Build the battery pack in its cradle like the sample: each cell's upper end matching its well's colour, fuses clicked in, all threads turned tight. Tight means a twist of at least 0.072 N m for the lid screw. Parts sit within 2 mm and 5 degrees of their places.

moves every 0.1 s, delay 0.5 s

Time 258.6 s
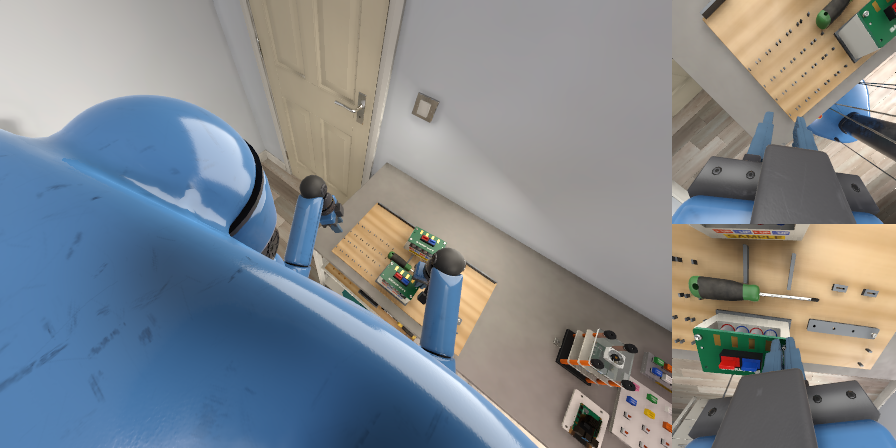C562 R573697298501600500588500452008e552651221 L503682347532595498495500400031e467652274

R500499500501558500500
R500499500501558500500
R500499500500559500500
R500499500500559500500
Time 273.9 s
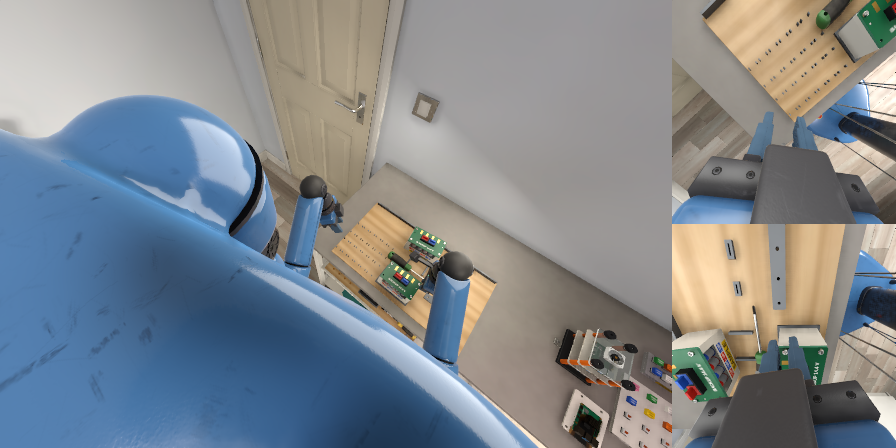C562 R577694295501600503453503412015e552651218 L503682347532595498495500400031e467652274

R531523474495461499500
R525521479496468501500
R518516485497477501500
R509509492498487500500
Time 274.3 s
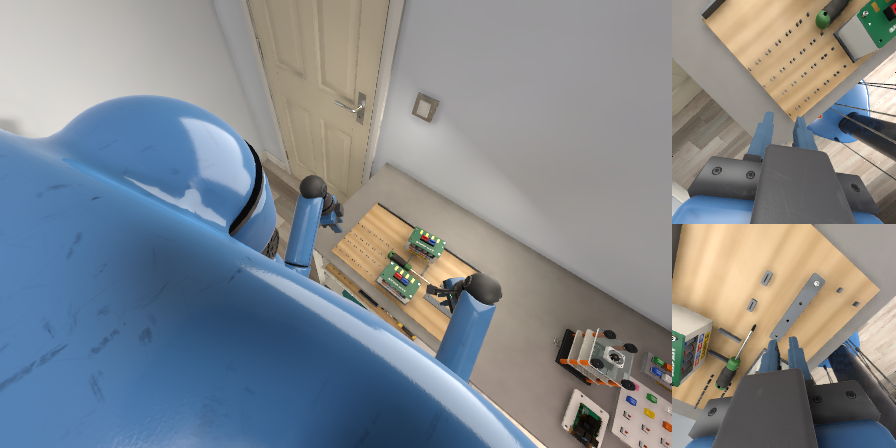C562 R592697283503600507515506401015e551652211 L503682347532595498495500400031e467652274

hold
R500500500
hold
hold
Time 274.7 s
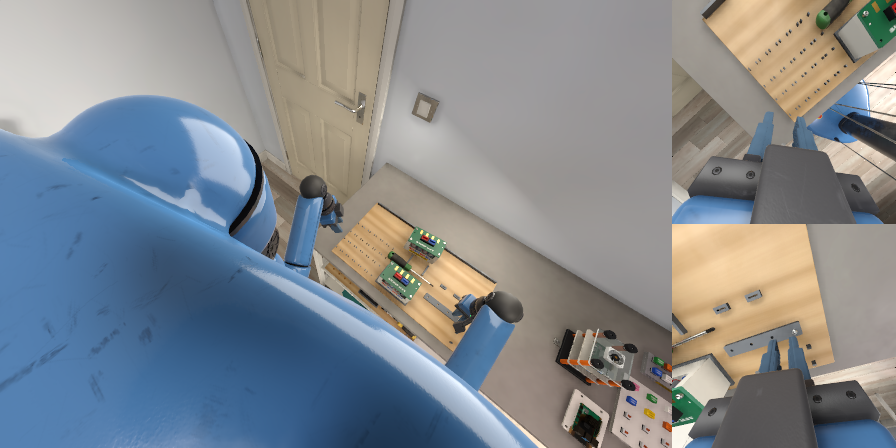C562 R605706272500600502567502426015e552652211 L503682347532595498495500400031e467652274

R500505500
R500510501
R501511501
R500509501
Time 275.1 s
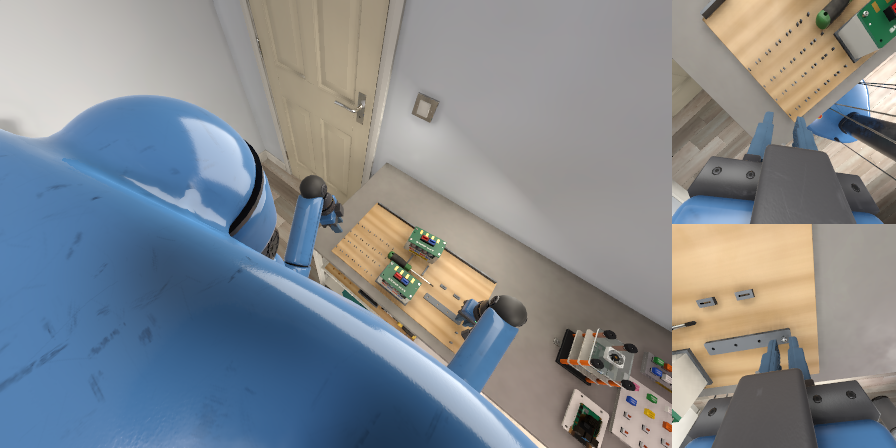C562 R608708270500600501575501434015e553651212 L503682347532595498495500400031e467652274

R500505500
hold
hold
R500500500499500500485
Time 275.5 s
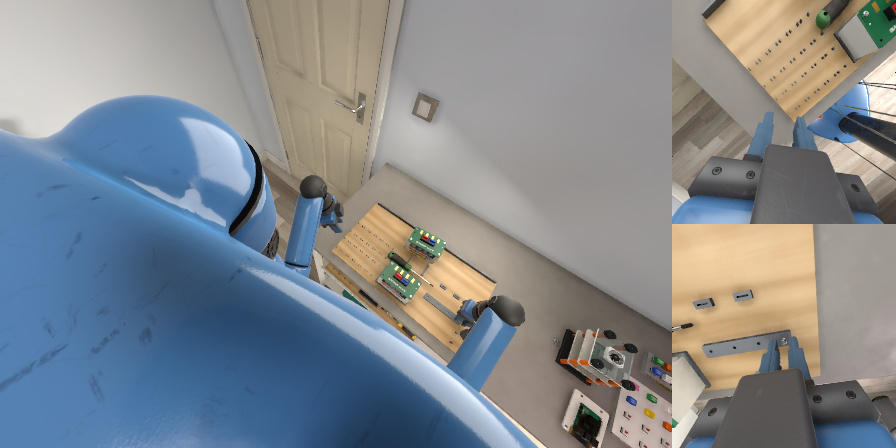C562 R608710270500600500575500434015e553651212 L503682347532595498495500400031e467652274

hold
hold
hold
hold
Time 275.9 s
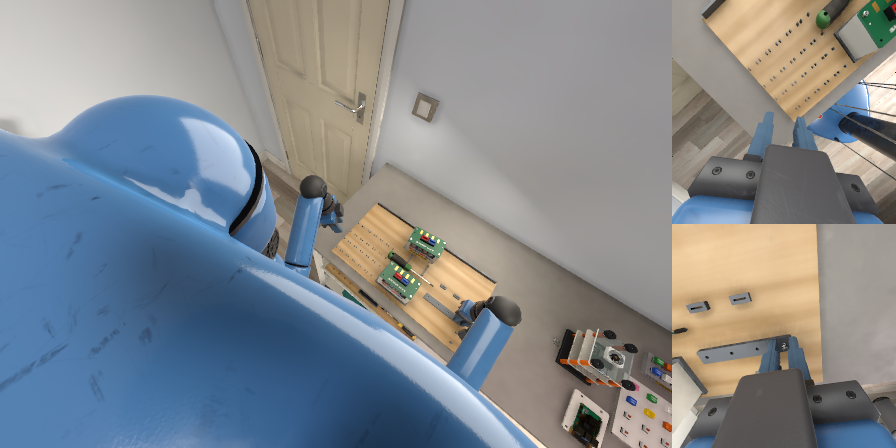C562 R608713270500600500575500434015e553651212 L503682347532595498495500400031e467652274

hold
hold
hold
R497491501501496499500
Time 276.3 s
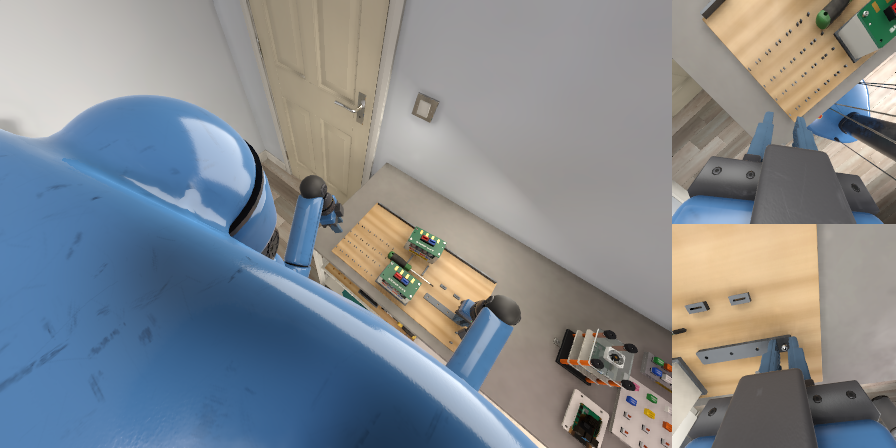C562 R608713270500600500575500434013e553651212 L503682347532595498495500400031e467652274

R494482504502490498500
R487476508503479498500
R481472511503469496500
R476472515503461495500
R473474516503455495500
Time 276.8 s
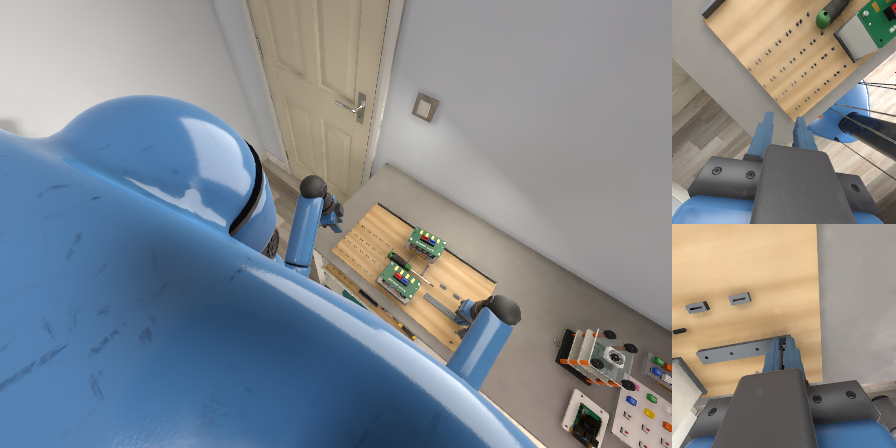C562 R608713270500600500575500434008e553651212 L503682347532595498495500400031e467652274

R472476517502452494500
R471478517502452494500
R471480518501451494500
R471483518500451494500
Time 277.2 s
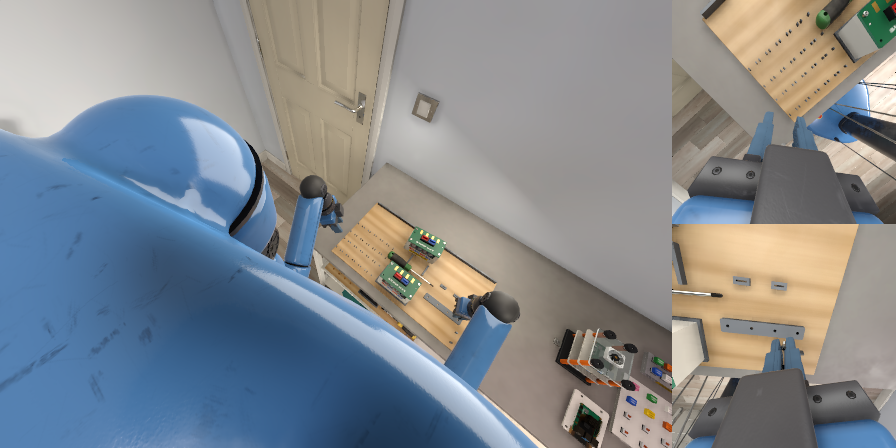C562 R601701274505600505594497467008e550652209 L503682347532595498495500400031e467652274

R471486517500451494500
R470489517499451494500
R470491517498451494500
R469493517498451494500
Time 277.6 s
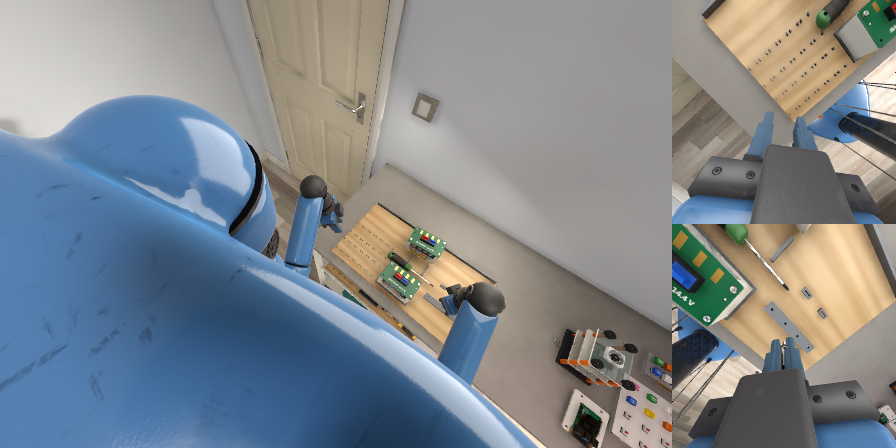C562 R589691282508599513592488538008e548652206 L503682347532595498495500400031e467652274

R469496516498452495500
R469499516497452495500
R469501516496451495500
R469504516495451495500
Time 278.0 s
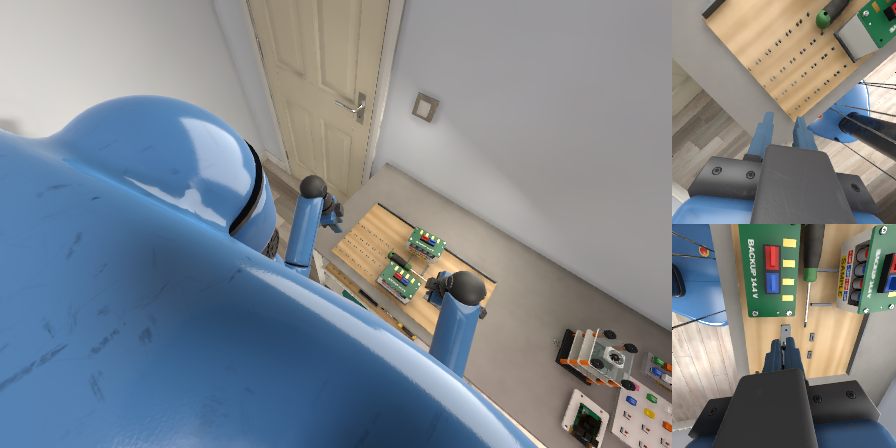C562 R575685290506598517539482590008e549652207 L503682347532595498495500400031e467652274

R470507515494452496500
R471509514493453497500
R473512513493458498500
R477514511494465499500
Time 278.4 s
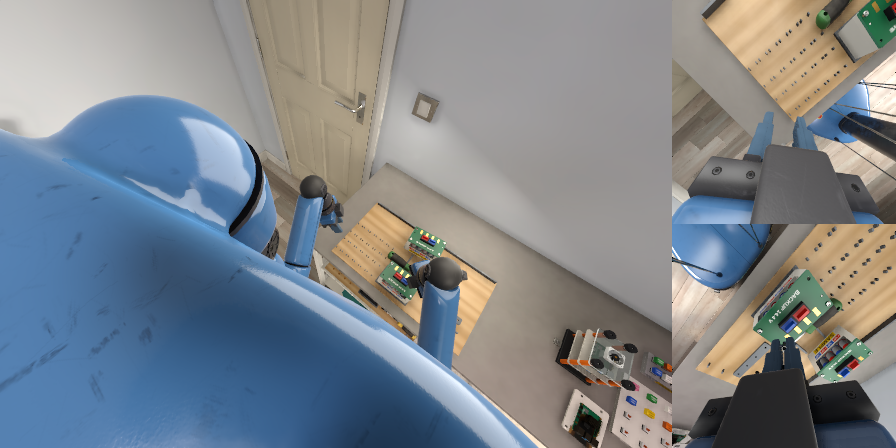C562 R562684297503599515466486593008e549652212 L503682347532595498495500400031e467652274

R485514507496475500500
R492512504498486500500
R496506502499494500500
R499501500
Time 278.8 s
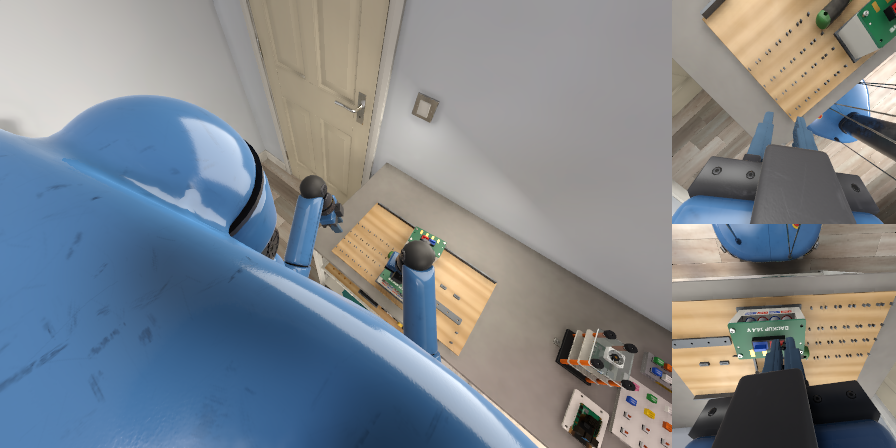C562 R549687304501600506412497548008e549651222 L503682347532595498495500400031e467652274

hold
R500500499500500500500
hold
R500501499
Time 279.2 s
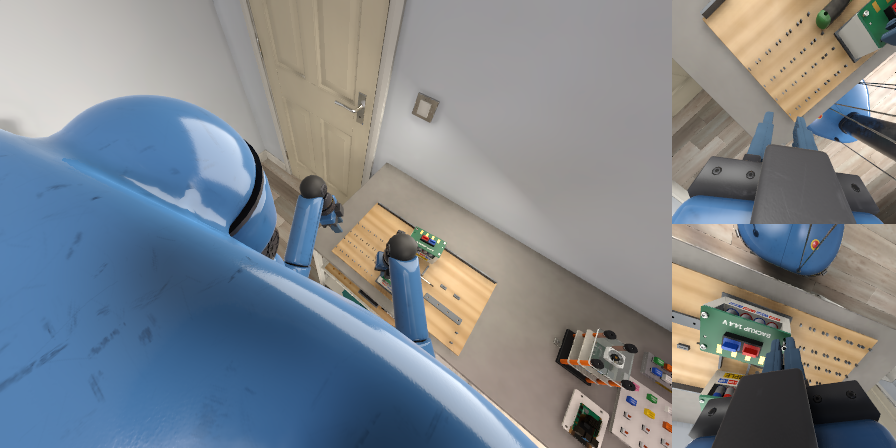C562 R543693307500600500401500517008e548649228 L503682347532595498495500400031e467652274

hold
R501503499
R500506499
R500507499
R500506500
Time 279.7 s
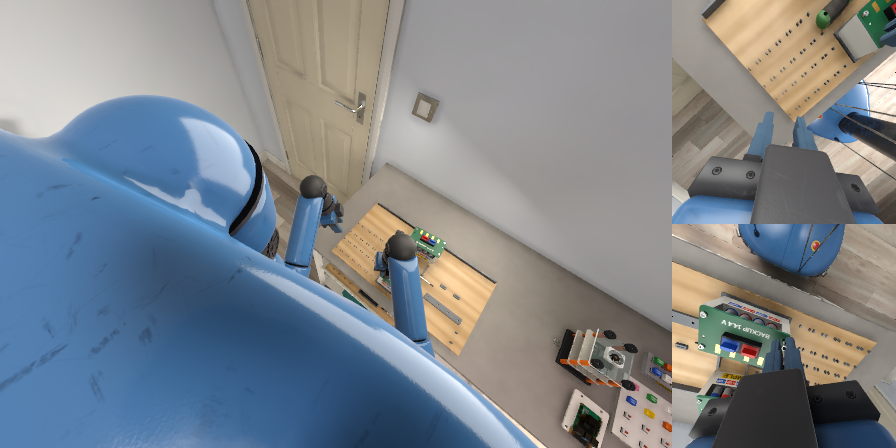C562 R542693307500600500401500516008e547649228 L503682347532595498495500400031e467652274

hold
hold
hold
hold
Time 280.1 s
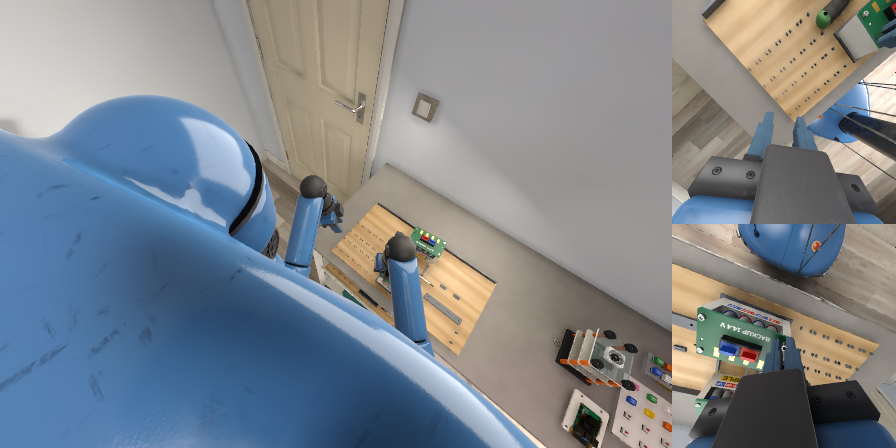C562 R542695306500600500401500516008e547649227 L503682347532595498495500400031e467652274

hold
hold
R500501500500524500500
R500501500499549500500
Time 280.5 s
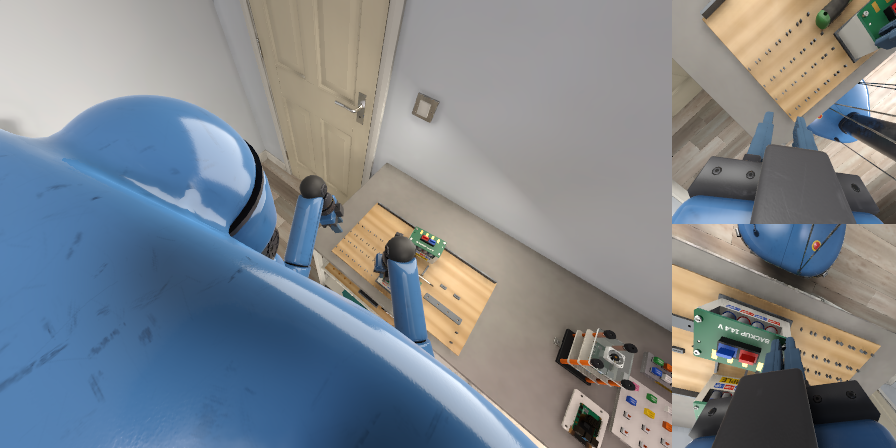C562 R543696306500600500401500516008e548649227 L503682347532595498495500400031e467652274

R500501500499558500500
R501501500500559500500
R501501500500560500500
R501501500500559500500
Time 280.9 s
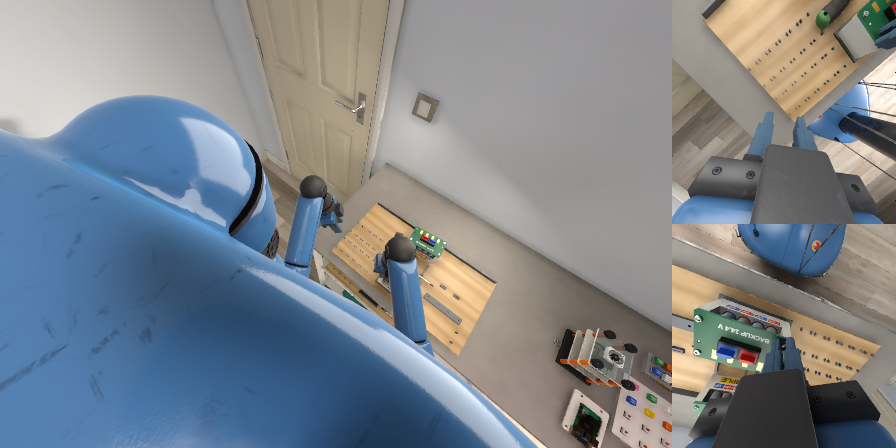C562 R543696306500600500402500521008e548650227 L503682347532595498495500400031e467652274

R501501500500559500500
R501501499499560500500
R501501499499560500500
R501501499499559500500
